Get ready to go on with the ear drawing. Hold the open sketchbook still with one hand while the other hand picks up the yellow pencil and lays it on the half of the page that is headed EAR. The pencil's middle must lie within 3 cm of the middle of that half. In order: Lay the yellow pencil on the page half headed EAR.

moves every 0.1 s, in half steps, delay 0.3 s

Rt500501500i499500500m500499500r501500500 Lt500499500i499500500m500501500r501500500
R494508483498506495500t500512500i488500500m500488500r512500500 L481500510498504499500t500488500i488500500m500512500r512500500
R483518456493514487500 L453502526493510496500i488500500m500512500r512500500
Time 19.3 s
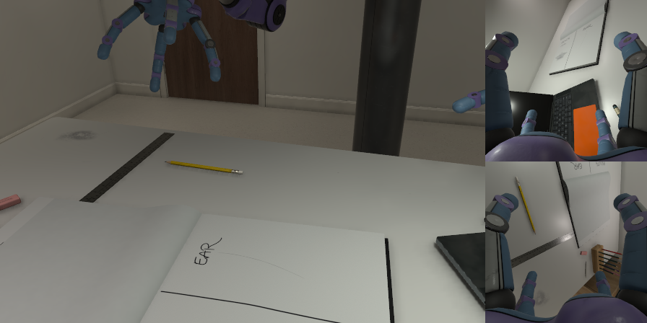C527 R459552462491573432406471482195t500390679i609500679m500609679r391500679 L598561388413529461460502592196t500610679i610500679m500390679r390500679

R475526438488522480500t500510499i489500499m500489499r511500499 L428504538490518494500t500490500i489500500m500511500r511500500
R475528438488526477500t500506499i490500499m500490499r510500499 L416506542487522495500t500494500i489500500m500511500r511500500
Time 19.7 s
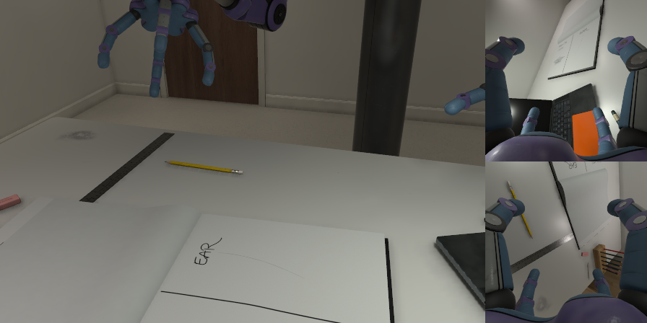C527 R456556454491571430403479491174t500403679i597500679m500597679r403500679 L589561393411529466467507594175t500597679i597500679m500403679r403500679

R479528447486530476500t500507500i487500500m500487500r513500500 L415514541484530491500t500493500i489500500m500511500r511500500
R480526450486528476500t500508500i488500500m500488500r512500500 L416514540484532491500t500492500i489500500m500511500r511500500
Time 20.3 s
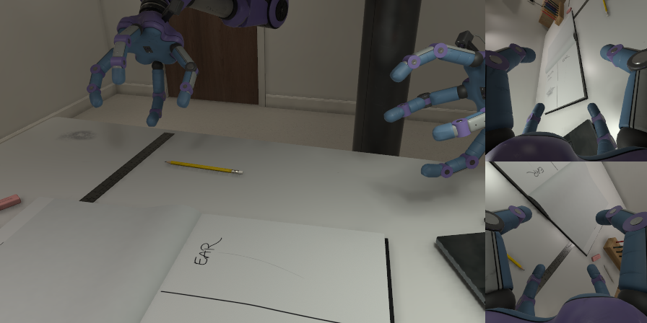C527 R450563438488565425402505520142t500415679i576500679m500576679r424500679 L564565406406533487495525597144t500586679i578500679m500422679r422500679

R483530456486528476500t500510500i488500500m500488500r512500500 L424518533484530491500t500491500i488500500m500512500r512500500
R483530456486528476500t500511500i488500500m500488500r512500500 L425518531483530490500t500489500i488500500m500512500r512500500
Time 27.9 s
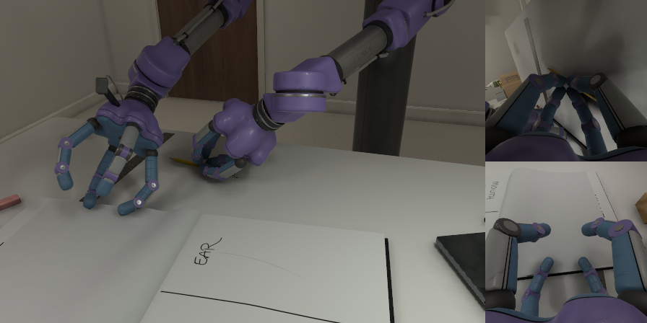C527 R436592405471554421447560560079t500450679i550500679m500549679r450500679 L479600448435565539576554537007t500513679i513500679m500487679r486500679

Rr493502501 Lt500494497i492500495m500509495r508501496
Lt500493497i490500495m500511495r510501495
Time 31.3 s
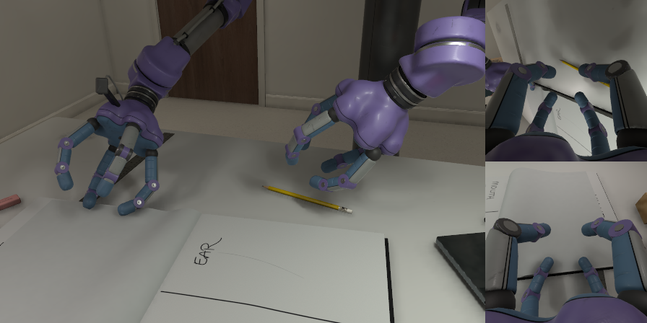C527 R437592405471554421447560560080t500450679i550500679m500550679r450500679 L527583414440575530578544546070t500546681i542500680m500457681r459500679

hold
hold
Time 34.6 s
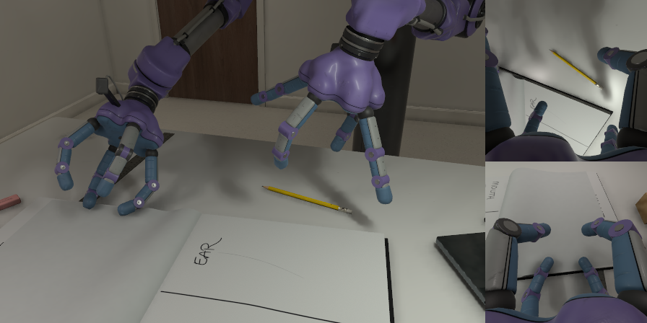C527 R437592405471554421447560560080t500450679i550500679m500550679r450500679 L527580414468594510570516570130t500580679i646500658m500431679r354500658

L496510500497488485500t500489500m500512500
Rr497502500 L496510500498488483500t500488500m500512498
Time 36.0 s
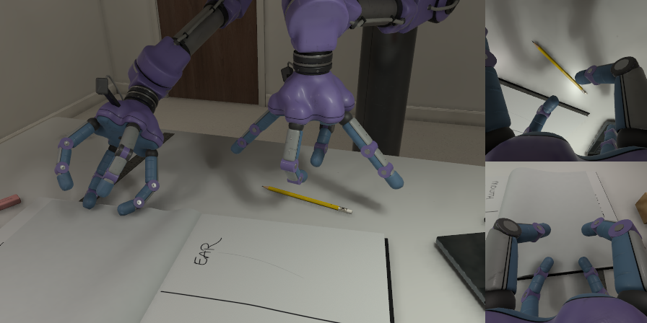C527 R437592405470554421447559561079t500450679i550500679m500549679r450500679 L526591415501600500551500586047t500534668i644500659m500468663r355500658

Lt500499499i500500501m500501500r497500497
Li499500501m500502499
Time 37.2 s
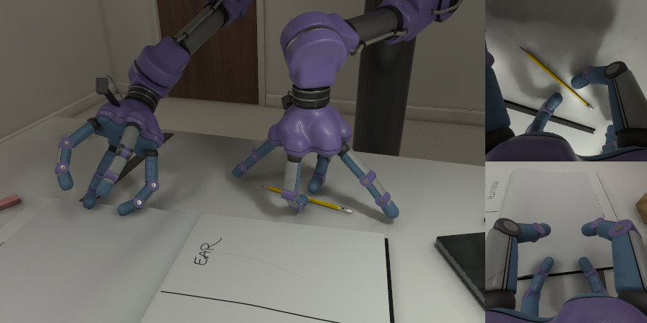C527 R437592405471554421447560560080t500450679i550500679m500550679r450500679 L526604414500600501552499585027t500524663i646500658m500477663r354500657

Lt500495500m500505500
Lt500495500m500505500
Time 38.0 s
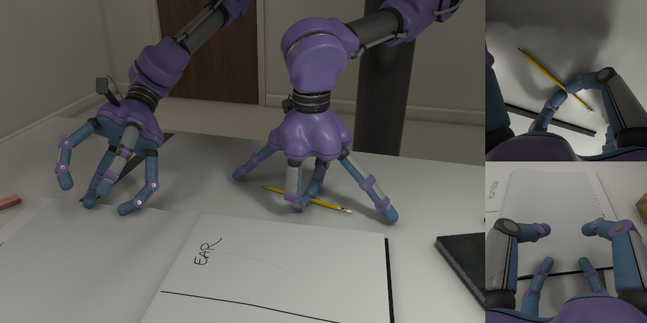C527 R437592405471554421447560560080t500450679i550500679m500550679r450500679 L526605414500600500552500585002t500511663i646500658m500490663r354500657

Li492500506r507500506
Li492500506m500503498r508500506
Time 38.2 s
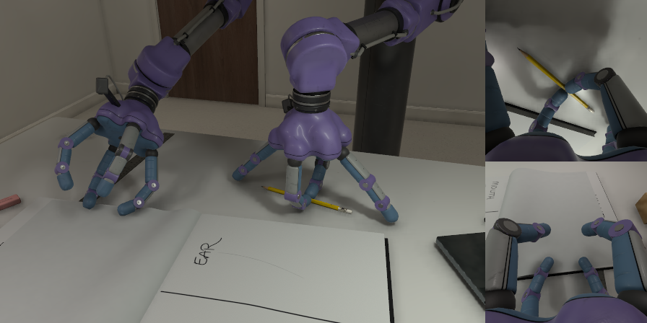C527 R437592405471554421447560560080t500450679i550500679m500550679r450500679 L526605414500600500552500585002t500512663i646500658m500490663r354500657

Rr497502500 Li492500506r507500505
L498496499i493500505r507500505
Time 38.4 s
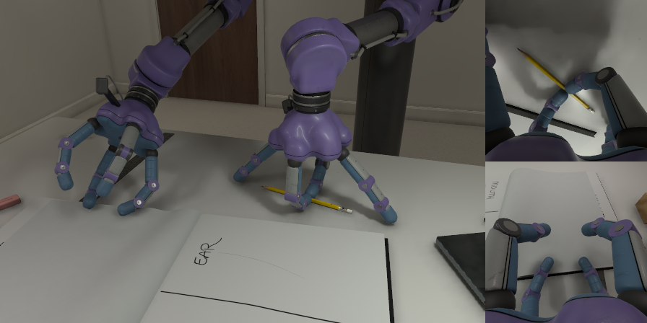C527 R437592405471554421447560560080t500450679i550500679m500550679r450500679 L526606414500600500552500585000t500511662i642500661m500491661r357500660

L498484499t500497499i492500505m500504498r506500505
L498468492i492500505m500505497r507500505
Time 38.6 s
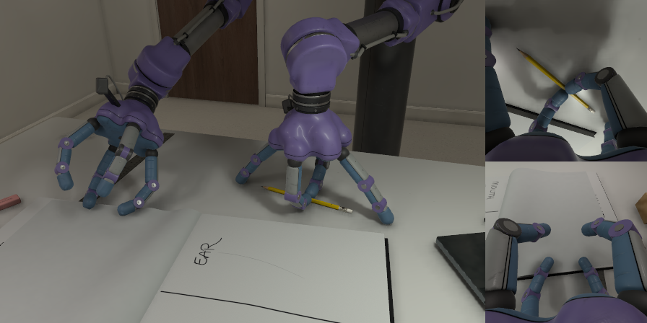C527 R437592405471554421447560560080t500450679i550500679m500550679r450500679 L526605414500600500552500585000t500511661i638500663m500491661r361500663

L495452484499500502500t500496498i492500505r508500505
L493448475496500502500t500495497i493500504m500507495r508500505
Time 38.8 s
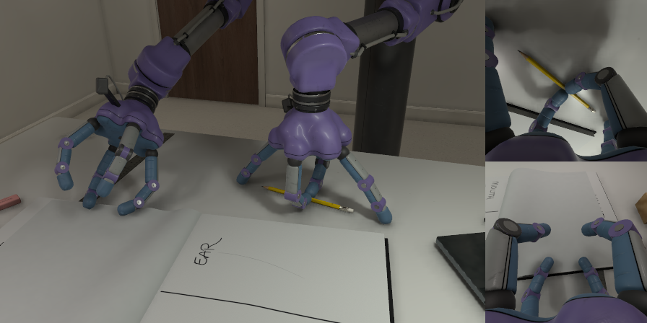C527 R437592405470554421447560560080t500450679i550500679m500550679r450500679 L526605414500600500552500585000t500511662i635500666m500491662r364500665

L491452472494500503500i492500504r508500505
Rm494515502 L493466475494500503500i492500504r509500505
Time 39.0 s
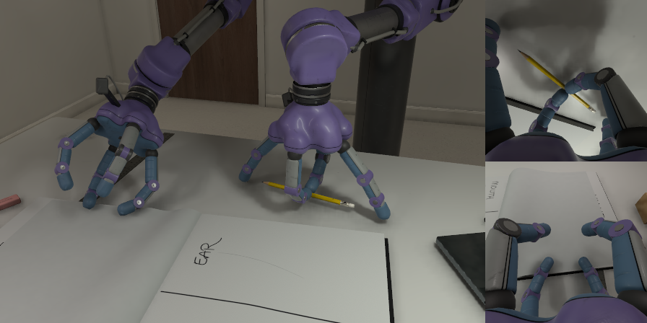C527 R437592405470554421447559560080t500450679i550500679m500550679r450500679 L526601413500600500552500585000t500511662i630500669m500491662r368500669

L496484486
Li495500503r505500502
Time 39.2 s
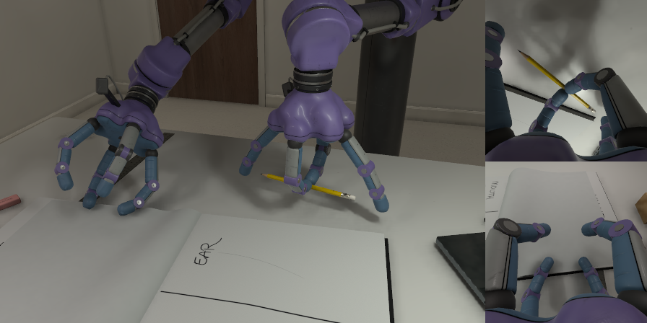C527 R437592405470554421447559560080t500450679i550500679m500550679r450500679 L525595411499600498552502585000t500511662i625500672m500491662r374500672

Li496500502r504500502
Rr497503501
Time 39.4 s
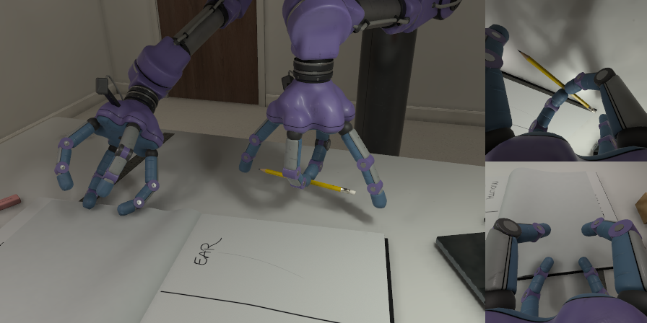C527 R437592405470554421447559560080t500450679i550500679m500550679r450500679 L525592408497600496552505585000t500510662i620500674m500491662r379500675

L494498483497500501500t500497497m500506496r502500501
L481490448490500506500t500497498i501500500m500505497
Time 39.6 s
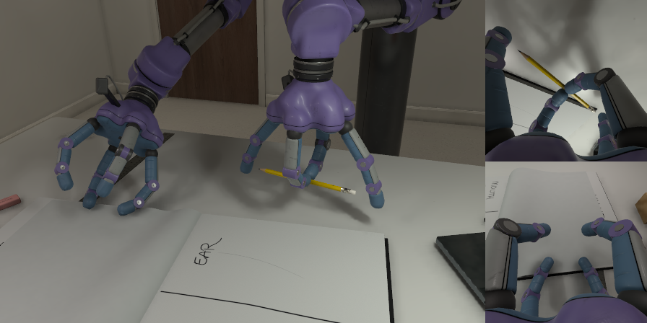C527 R437592405470554421447559560080t500450679i550500679m500550679r450500679 L524592408497600496552505585000t500510662i618500676m500491662r382500676

L474486416482500511500t500498498i503500499m500504497r497500498
L470488403478500515500t500498499i506500497m500503498r493500497
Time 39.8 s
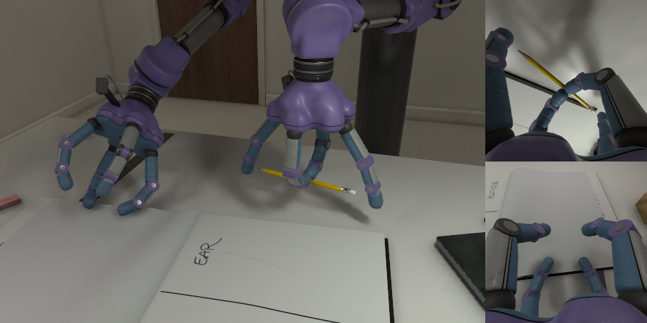C527 R437592405470554421447559560080t500450679i550500679m500550679r450500679 L524592408497600496552505585000t500510662i616500677m500491662r383500677

L469494404472500517500i508500496r491500495
L471502410471500518500t500499499i509500495m500502499r491500495
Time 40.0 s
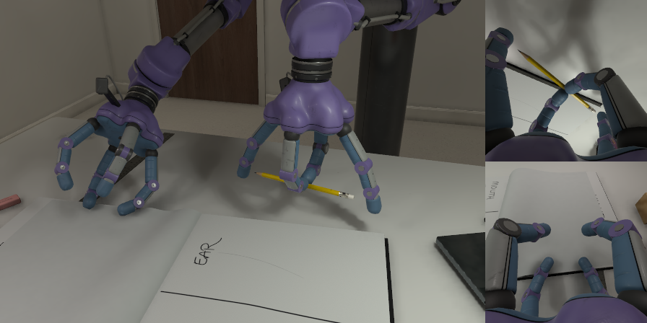C527 R437592405471554421447560560080t500450679i550500679m500550679r450500679 L522590401495600491552510585000t500511663i617500676m500491663r384500677

L475516422471500518500i508500495r492500495
L479526435475500516500i507500496r493500496
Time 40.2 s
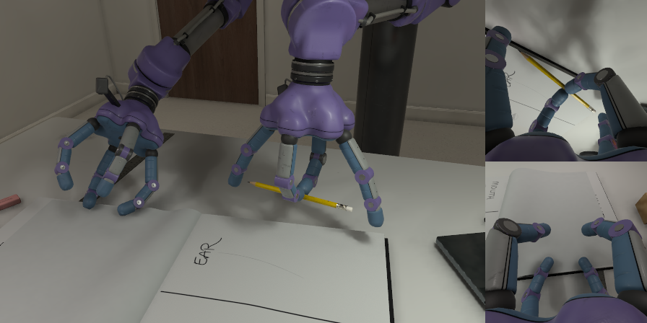C527 R437592405471554421447560560080t500450679i550500679m500550679r450500679 L519589391490598484551519584000t500511663i620500675m500491663r379500675

L483536453480500512500i506500497r494500497
L487538465486500508500i505500497r496500497
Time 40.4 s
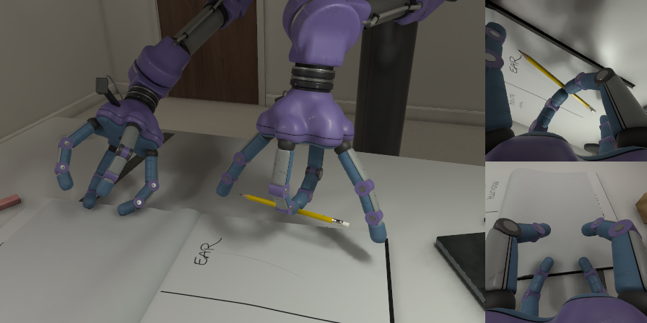C527 R437592405471554421447560560080t500450679i550500679m500550679r450500679 L516590381484595474550530581000t500511663i626500672m500491663r374500672

L493538480r497500498
L497530489i502500498m500501499
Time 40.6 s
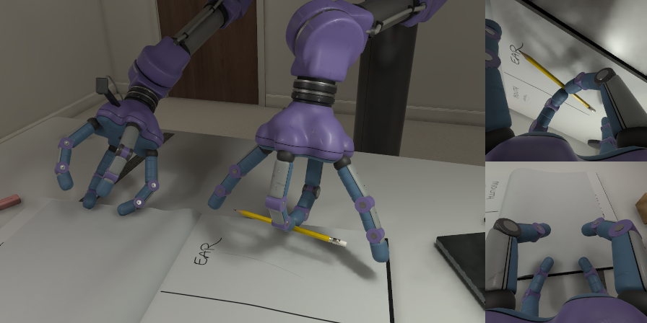C527 R437592405471554421447560560080t500450679i550500679m500550679r450500679 L514593375480592467548539579000t500511663i631500669m500491663r369500669

L498520496
Li502500499r499500499
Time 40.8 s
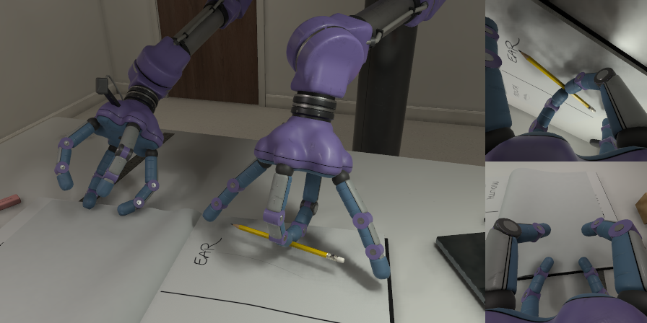C527 R437592405471554421447560560080t500450679i550500679m500550679r450500679 L512597372478590463547543577000t500511663i633500668m500491663r367500668

L500508500
Rm494515503 Lr499500499
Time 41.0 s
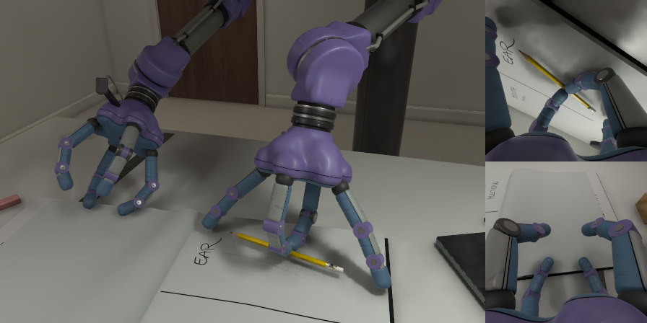C527 R437592405471554421447560560080t500450679i550500679m500550679r450500679 L512599371477590463547544577000t500510662i634500667m500491663r365500666

hold
hold
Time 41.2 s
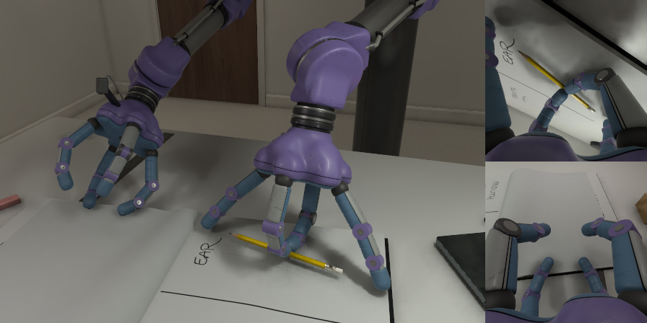C527 R437592405471554421447560560080t500450679i550500679m500550679r450500679 L512599371477590463547543577000t500510662i636500666m500491663r365500666

L502506501m500501499
Rr498502500 L502504501m500501500
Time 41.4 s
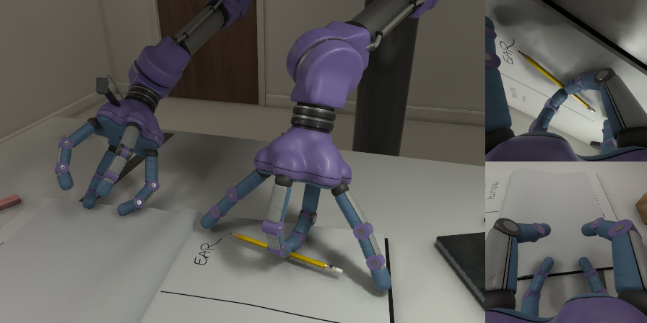C527 R437592405470553421447560560080t500450679i550500679m500550679r450500679 L512599371477590463547543577000t500510662i636500666m500491663r364500666

L500500500t500502500m500498500
L500494500t500505500m500496500
L500476500t500512500i503500498m500488500r497500498
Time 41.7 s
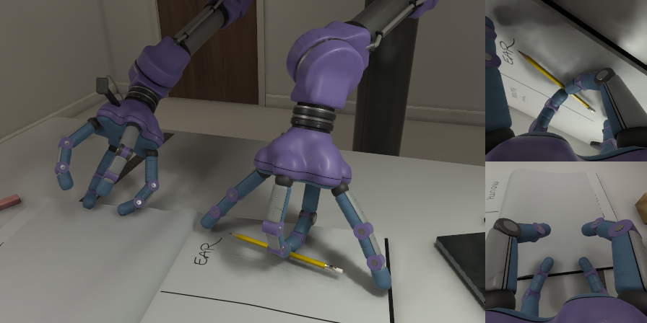C527 R437592405470554421447560560080t500450679i550500679m500550679r450500679 L512599371477590463547543577000t500510662i636500666m500490663r364500665

L501458503499500502500t500519500i506500495m500479500r494500495
R505508507 L505448503497500505500i507500494r493500494
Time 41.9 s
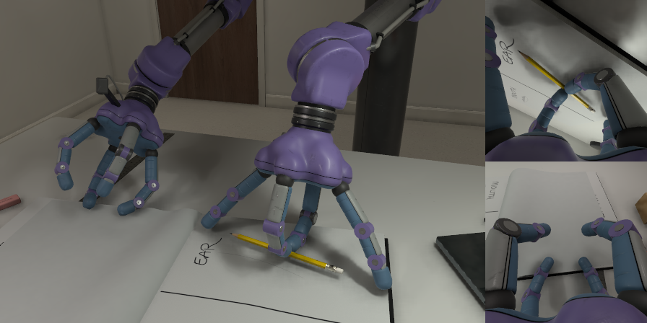C527 R437592405470554421447559560080t500450679i550500679m500550679r450500679 L512599371477590463547543577001t500511662i636500666m500490663r364500665

R506494510 L512450507496500507500t500509501r494500495
R505482512m495514502 L517448510495500509500r495500497
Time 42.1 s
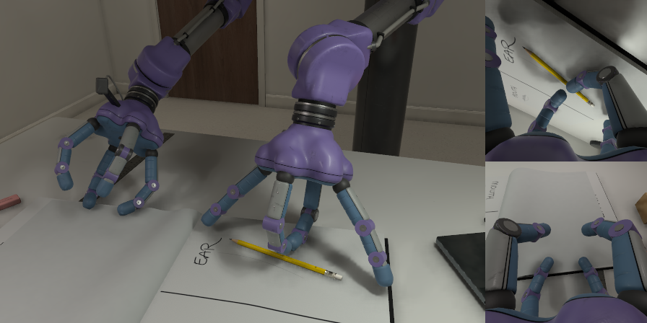C527 R436592405470554421447559560080t500450679i550500679m500550679r450500679 L513597371477590463547543577011t500516662i637500665m500486662r364500665

R504470514r500499500 L519444511493500512500i505500496r497500498
R506456517m498505500r501498500 L524446514491500516500
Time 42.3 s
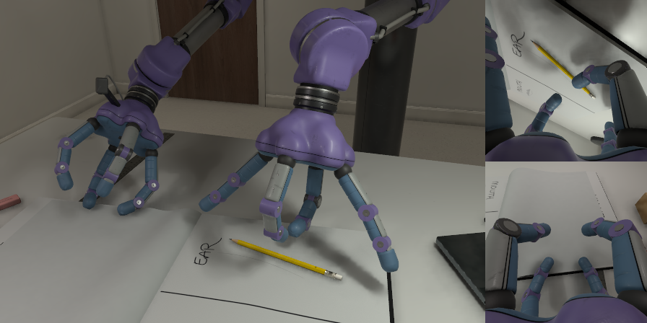C527 R437591405471554421447559560081t500450679i550500679m500551680r450501679 L513590372475589462546546576041t500530662i639500663m500470662r358500661

R510442524m503492498 L532448516490500517500i505500496
R511436529m505488498r501499500 L537450521488500521500i504500496
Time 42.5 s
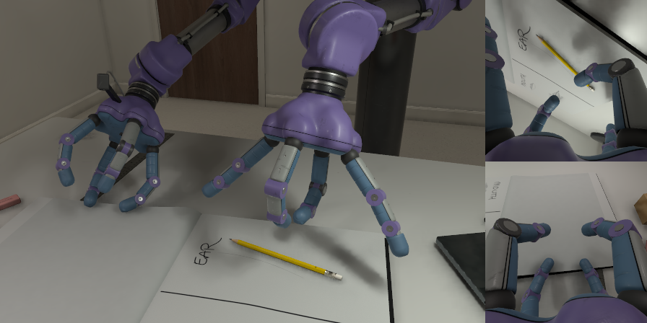C527 R437590406471554421447559560088t500450679i550500679m497558681r449502679 L514586373473588461545548576044t500532663i640500663m500468663r356500659

R513432537m504489498 L541452521486500524500
R516432541r501500500 L542458524485500526500
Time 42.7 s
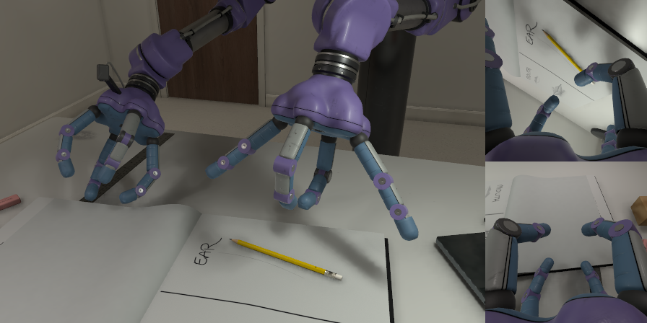C527 R438585408471554421447560560093t500450679i550500679m495563681r449501679 L517580374468585458542552574045t500532663i642500661m500468663r354500658

R516440541 L535468520485500526500
R512456532 L523482513488500521500
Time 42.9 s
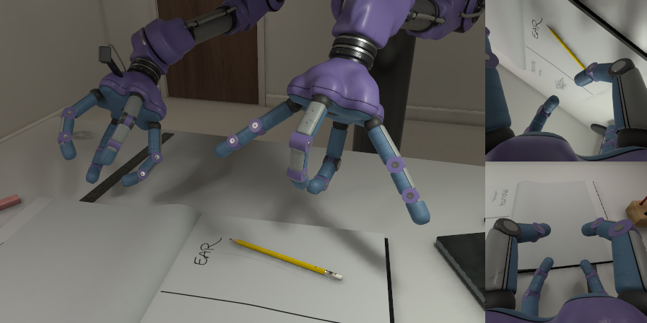C527 R439579411471554421447560560086t500450679i550500679m498556680r449500679 L520574376462581454538558572045t500532663i644500659m500468663r354500658

R506478517 L511492504
L504498500498500503500
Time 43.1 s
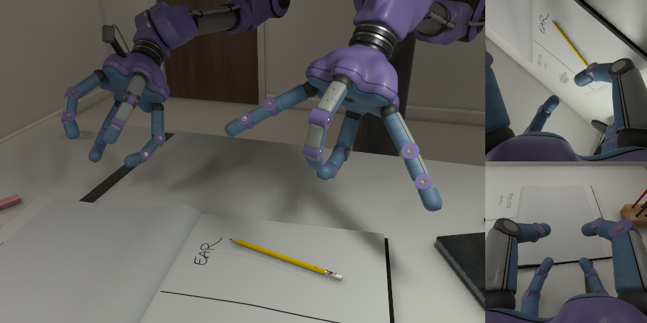C527 R441571415471554421447560560081t500450679i550500679m500551679r450500679 L524569378455574450532565568045t500532663i646500658m500468663r354500658

hold
hold
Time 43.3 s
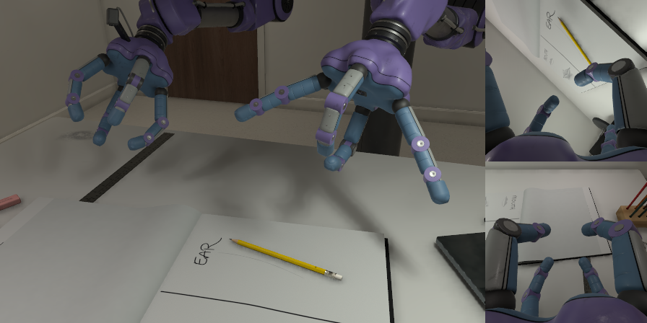C527 R442566419471554421447560560081t500450679i550500679m500551679r450500679 L527567380449568447527571565045t500532663i646500657m500468663r354500658

hold
hold
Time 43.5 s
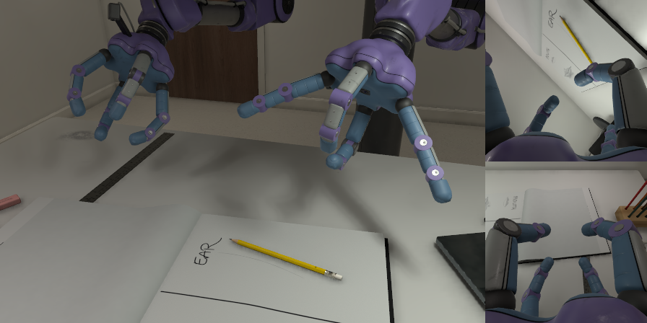C527 R442566419471554421447560560081t500450679i550500679m500551679r450500679 L527566380448567447526572565045t500532663i646500657m500468663r354500658

hold
hold
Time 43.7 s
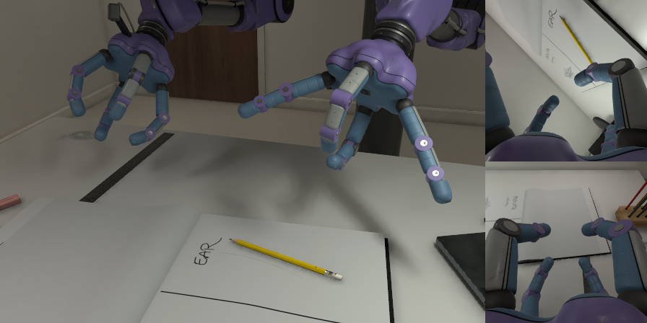C527 R442566419471554421447560560081t500450679i550500679m500551679r450500679 L527566380448567447526572565045t500532663i646500657m500468663r354500658

hold
hold
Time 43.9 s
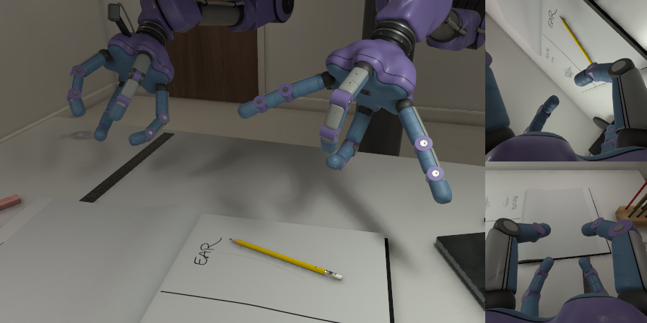C527 R442566419471554421447560560081t500450679i550500679m500551679r450500679 L527566380448567447526572565045t500532663i646500657m500468663r354500658

hold
hold
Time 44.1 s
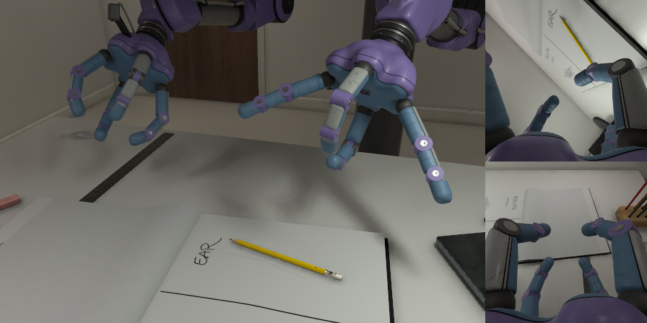C527 R442566419471554421447560560081t500450679i550500679m500551679r450500679 L527566380448567447526572565045t500532663i646500657m500468663r354500658

hold
hold
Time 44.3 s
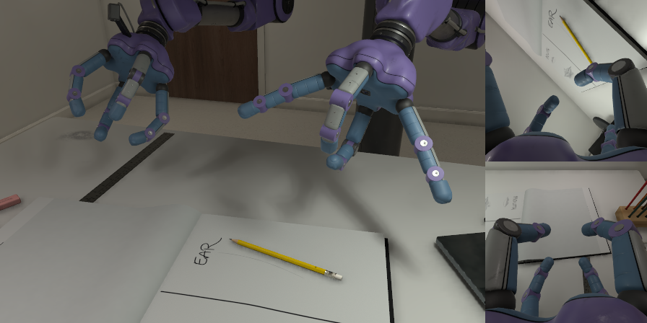C527 R442566419471554421447560560081t500450679i550500679m500551679r450500679 L527566380448567447526572565045t500532663i646500657m500468663r354500658

done
